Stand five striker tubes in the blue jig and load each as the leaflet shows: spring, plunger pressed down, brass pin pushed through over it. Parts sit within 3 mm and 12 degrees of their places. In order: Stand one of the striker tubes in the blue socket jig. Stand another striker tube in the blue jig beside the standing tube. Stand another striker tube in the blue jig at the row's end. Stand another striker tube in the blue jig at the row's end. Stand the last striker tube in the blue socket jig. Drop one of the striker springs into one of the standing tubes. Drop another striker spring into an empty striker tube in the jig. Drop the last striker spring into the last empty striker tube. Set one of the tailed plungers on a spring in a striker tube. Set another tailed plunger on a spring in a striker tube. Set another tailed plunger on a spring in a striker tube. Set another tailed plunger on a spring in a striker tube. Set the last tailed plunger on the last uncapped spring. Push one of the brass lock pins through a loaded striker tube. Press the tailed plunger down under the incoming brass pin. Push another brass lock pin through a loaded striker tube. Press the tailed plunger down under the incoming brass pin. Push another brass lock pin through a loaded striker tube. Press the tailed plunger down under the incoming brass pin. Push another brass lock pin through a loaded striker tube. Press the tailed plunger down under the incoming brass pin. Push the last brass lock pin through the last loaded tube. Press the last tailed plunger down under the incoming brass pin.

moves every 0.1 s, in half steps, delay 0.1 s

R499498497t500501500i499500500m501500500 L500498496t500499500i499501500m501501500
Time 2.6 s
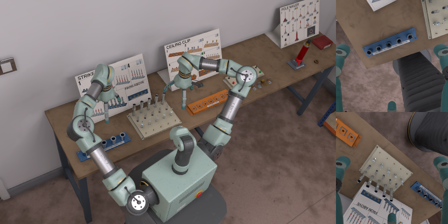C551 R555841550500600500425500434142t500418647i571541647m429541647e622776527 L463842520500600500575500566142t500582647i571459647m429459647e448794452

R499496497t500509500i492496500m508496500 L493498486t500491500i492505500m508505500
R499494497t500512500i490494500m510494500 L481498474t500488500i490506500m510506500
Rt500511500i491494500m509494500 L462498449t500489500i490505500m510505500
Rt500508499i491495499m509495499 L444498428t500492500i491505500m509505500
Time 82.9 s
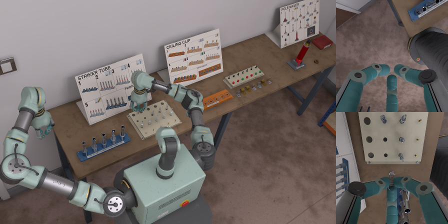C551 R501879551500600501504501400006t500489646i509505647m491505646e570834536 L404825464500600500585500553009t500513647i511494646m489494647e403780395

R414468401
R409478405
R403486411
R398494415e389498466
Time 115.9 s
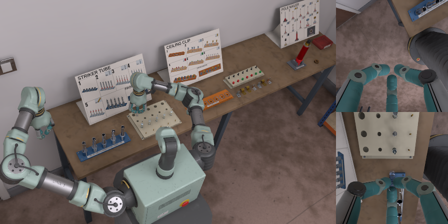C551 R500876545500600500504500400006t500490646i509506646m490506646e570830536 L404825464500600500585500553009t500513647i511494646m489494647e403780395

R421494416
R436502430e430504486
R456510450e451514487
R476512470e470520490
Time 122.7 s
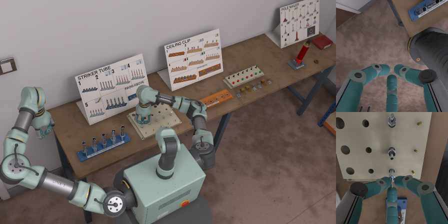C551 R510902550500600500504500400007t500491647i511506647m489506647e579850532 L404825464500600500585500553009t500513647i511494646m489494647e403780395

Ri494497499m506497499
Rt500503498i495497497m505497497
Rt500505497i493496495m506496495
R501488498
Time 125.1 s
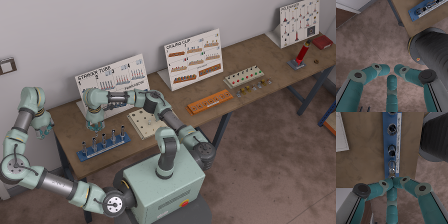C551 R450870508501600500504500400000t500494646i508504647m492505646e519822516 L403825464500600500585500553009t500513647i511494646m489494647e403780395

R441508459
R468510477
R488506490
hold
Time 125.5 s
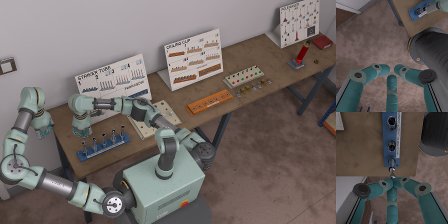C551 R437871499501600500504500400000t500494646i508505646m492505646e507822505 L403825464500600500585500553009t500513647i511494646m489494647e403780395

hold
hold
hold
R503498502498500499500
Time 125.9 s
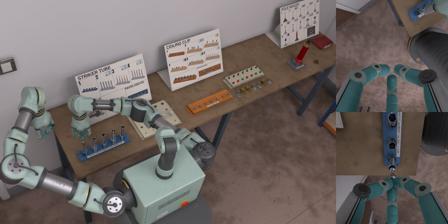C551 R437872499500600500504500400000t500494646i508505646m492505646e507822504 L404825464500600500585500553009t500513647i511494646m489494647e403780395

R504498505497500498500
R504500505
R504502500
R504502498
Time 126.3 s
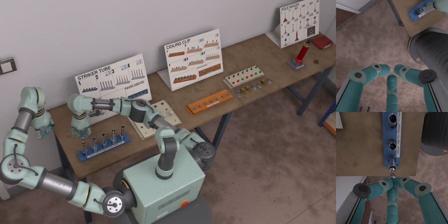C551 R436872500501600499504499400000t500494646i508505646m492505646e506822504 L403825464500600500585500553009t500513647i511494646m489494647e403780395

R504502498
R504504498
R504508498
R504520498
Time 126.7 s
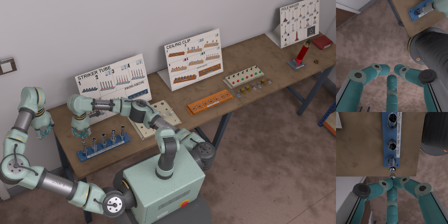C551 R436873500501600499504499400000t500494646i508505646m492505646e506823504 L404825464500600500585500553009t500513647i511494646m489494647e403780395

R506534499
R506546499
R504552500
R503546499
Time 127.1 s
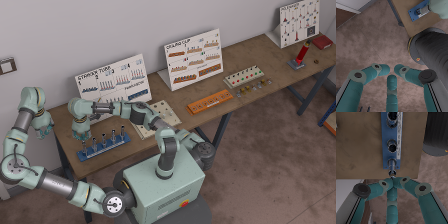C551 R437880500501600499504499400000t500494646i508505646m492505646e506827503 L404825464500600500585500553009t500513647i511494646m489494647e403780395

R504536498
R504520498
hold
hold
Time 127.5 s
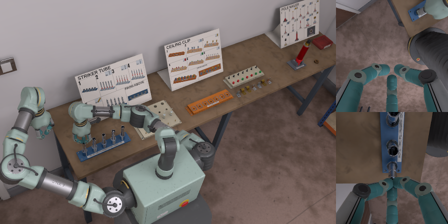C551 R436887500501600499504499400000t500494646i508505646m492505646e507832503 L403825464500600500585500553009t500513647i511494646m489494647e403780395

hold
Rt500503499i495498498m505498498
Rt500501499i498499499m502499499
Rt500499500i501500500m499500500
Rt500498500i502501500m498501500
Rt500497500i503502500m497502500
Rt500496500i504502500m496502500
Rt500492500i504502500m496503500
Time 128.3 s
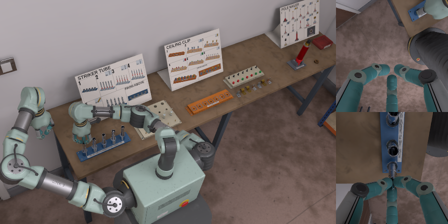C551 R436887500501600499504499400006t500491646i510506647m489506647e507832503 L404825464500600500585500553009t500513647i511494646m489494647e403780395

Rm497502500
Rm499501500
hold
R504494498
R504480498
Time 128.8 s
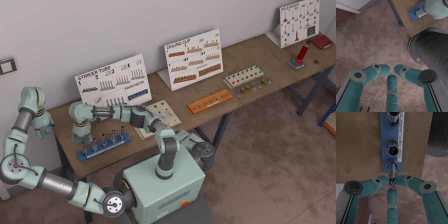C551 R436887500501600499504499400016t500484647i514508647m486508647e507832503 L404825464500600500585500553009t500513647i511494646m489494647e403780395

R506462502
R521444511
R543436526
R572454544
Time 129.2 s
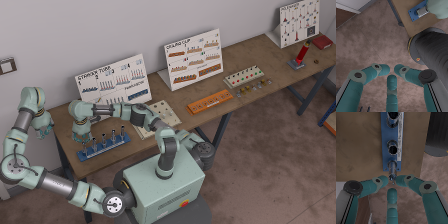C551 R437882500501600499504499400016t500484647i514508647m486508647e507829504 L403825464500600500585500553009t500513647i511494646m489494647e403780395

R595482559
R607504567
R609510571500500500500
R608512568e600522563
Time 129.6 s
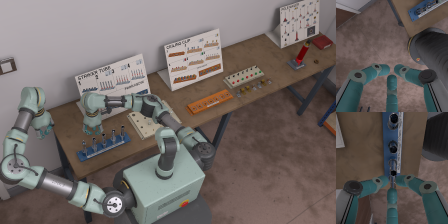C551 R451877510501600499504499400016t500484647i514508647m486508647e521827518 L404825464500600500585500553009t500513647i511494646m489494647e403780395

R608512568e601528554
R608512568
R609512571
R609512571
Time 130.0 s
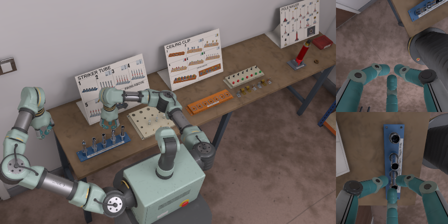C551 R468879521500600499504499400016t500484647i514508647m486508647e540831529 L404825464500600500585500553009t500513647i511494646m489494647e403780395

R610512569500500500500
R610512569
R610512569
R608512568e594522509
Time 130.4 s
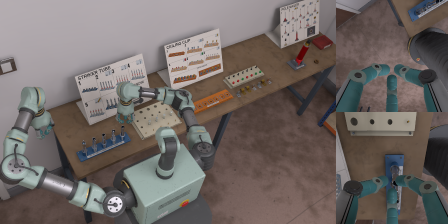C551 R489882535500600499504499400016t500484647i514508647m486508647e559833534 L404825464500600500585500553009t500513647i511494646m489494647e403780395

R607512570e593522503
R607514570e589524498
R602518566502500501500
R585534553
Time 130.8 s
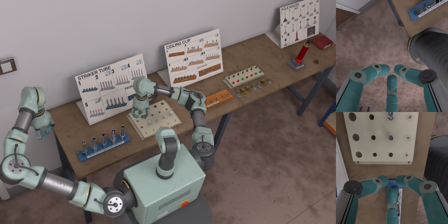C551 R508885548500600499504499400016t500484647i514508647m486508647e577837536 L404825464500600500585500553009t500513647i511494646m489494647e403780395

R563550539
R536560521
R518562509
R504554500
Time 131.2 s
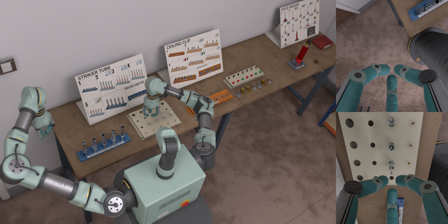C551 R521893556499600499504499400016t500484647i514508647m486508647e587843534 L404824464500600500585500553009t500513647i511494646m489494647e403780395

R501546498
R501528498
hold
hold
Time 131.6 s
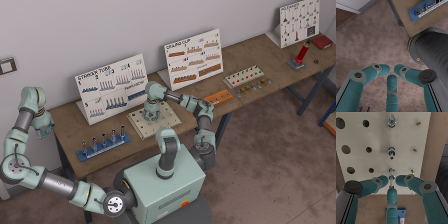C551 R521902556500600499504499400016t500484647i514508647m486508647e587849532 L404825464500600500585500553009t500513647i511494646m489494647e403780395

hold
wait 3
R499496497
hold
hold
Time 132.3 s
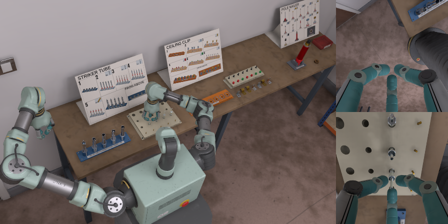C551 R521902556500600500504500400016t500484647i514508647m486508647e587849532 L404825464500600500585500553009t500513647i511494646m489494647e403780395

hold
Rt500504500i496498500m504498500
Rt500505500i495498500m504497500
Rt500505500i495497500m505497500
Rt500505500i495497500m505497500
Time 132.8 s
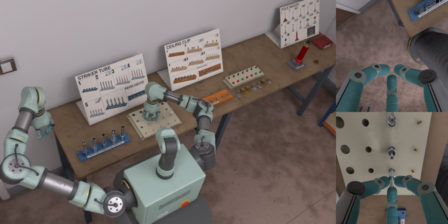C551 R521902556500600500504500400009t500488647i511506647m489506647e587849532 L404825464500600500585500553009t500513647i511494646m489494647e403780395

Rt500505500i495497500m505497500
Rt500505500i495497500m505497500
Rt500502498i496498497m504498497
Rt500504497i493496495m507496495
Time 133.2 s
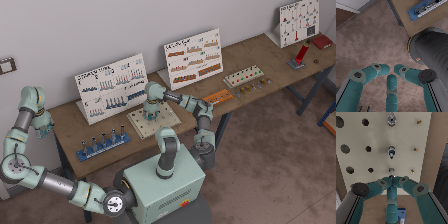C551 R521902556500600500504500400001t500492648i507504648m492504648e587849532 L404825464500600500585500553009t500513647i511494646m489494647e403780395

R503496499
R501480498i494497497m505497497
R501458498i495497497
R501430498
R499410494
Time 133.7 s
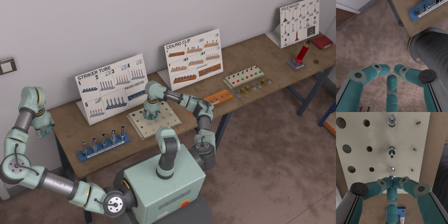C551 R521899556500600500504500400001t500491646i507504647m493504647e587847533 L404825465500600500585500553009t500513647i511494646m489494647e403780395

R485398486
R468400472
R441416455
R419436438
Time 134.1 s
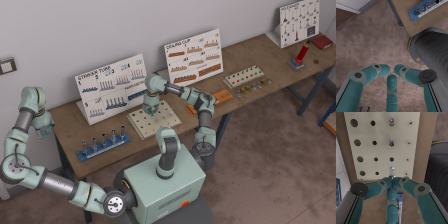C551 R518883554499600500504500400001t500491646i507504647m493504647e586836536 L404824464500600500585500553009t500513647i511494646m489494647e403780395

R404450428e406462506
R400458423e397468500
R397464424e395474494
R397470424500502500500e393472488
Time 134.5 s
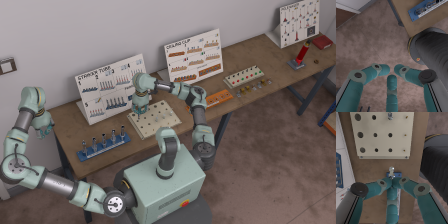C551 R502873543500600500504500400001t500491646i507504647m493504647e572828537 L404825464500600500585500553009t500513647i511494646m489494647e403780395

R394478424e389482480
R394486424
R391492425
R391496425
